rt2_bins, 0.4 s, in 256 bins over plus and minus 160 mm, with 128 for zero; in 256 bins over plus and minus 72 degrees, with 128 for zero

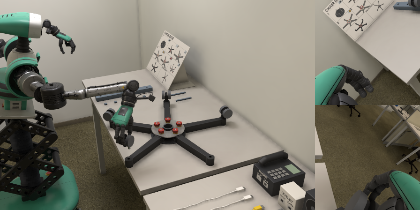R 415 -657 137, -1 -2 -100, -75 -66 2, 41, tips 15 19 124, 23 76 125, 6 75 125, -10 42 56, -22 41 51. L 354 462 183, 0 1 -100, -97 25 0, 38, tips 15 -20 124, 24 -74 126, 6 -73 126, -10 -40 66, -22 -39 60. Base. Camera 95 -1895 954, 31 83 -46, 93 -37 -3

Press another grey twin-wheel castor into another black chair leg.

0 125 116 118 128 128 118 185 128 128 128 128 128 128 128 128 128 128 128 128 128 128 128 128 128 128 128 128 128 154 128 128 128 128 128 128 128 128 128 128 128 128 128 128 128 128 128 128
